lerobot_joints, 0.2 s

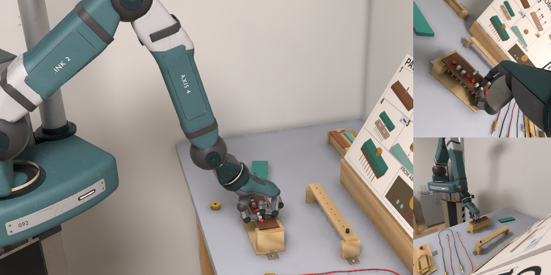R joints -62 44 121 -23 0, 282 451 58, 0 0 -100, 47 88 0, 5, tips 17 33 106, 19 60 108, 6 45 65. Torso joints 751. Base. Camera 1064 -379 837, -67 59 -44, 68 73 -6
{"j1.pos": -62.0, "j2.pos": 44.4, "j3.pos": 121.2, "j4.pos": -22.5, "j5.pos": 0.1, "grip.pos": 5, "thumb_x.pos": 17.3, "thumb_y.pos": 32.5, "thumb_z.pos": 106.5, "index_x.pos": 18.5, "index_y.pos": 59.7, "index_z.pos": 107.7, "middle_x.pos": 6.5, "middle_y.pos": 44.6, "middle_z.pos": 64.9, "t1.pos": 750.8, "forward.pos": 0.0, "left.pos": 0.0, "turn_left.pos": 0.0}

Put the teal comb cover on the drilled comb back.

{"j1.pos": -62.0, "j2.pos": 44.3, "j3.pos": 121.2, "j4.pos": -22.5, "j5.pos": 0.1, "grip.pos": 5, "thumb_x.pos": 17.3, "thumb_y.pos": 33.2, "thumb_z.pos": 105.8, "index_x.pos": 18.6, "index_y.pos": 59.8, "index_z.pos": 107.7, "middle_x.pos": 6.5, "middle_y.pos": 44.2, "middle_z.pos": 70.4, "t1.pos": 750.8, "forward.pos": -0.2, "left.pos": 0.0, "turn_left.pos": 0.0}
